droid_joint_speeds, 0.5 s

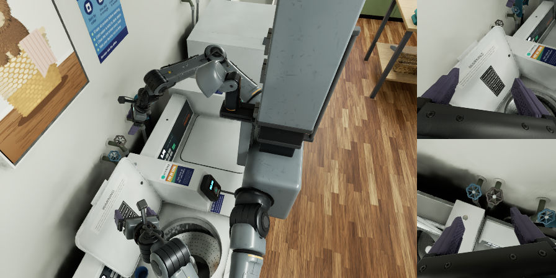R joints 117 30 -104 90 -66 0 -58, 646 -122 1326, 53 14 -84, 47 -87 14, 83. L joints -32 78 69 138 -62 15 -107, 419 302 1390, 66 -53 -52, -75 -51 -43, 94. Torso joints 654. Base. Camera 59 612 2236, 18 -62 -77, -97 -26 -2

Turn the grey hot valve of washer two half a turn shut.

[-0.32, -0.37, -0.19, -0.61, 0.11, -0.15, 0.01, 0.15, 0.00, 0.00, 0.00, 0.00, 0.00, 0.00, 0.00, 0.00, 0.000, 0.000, 0.000, 0.000]
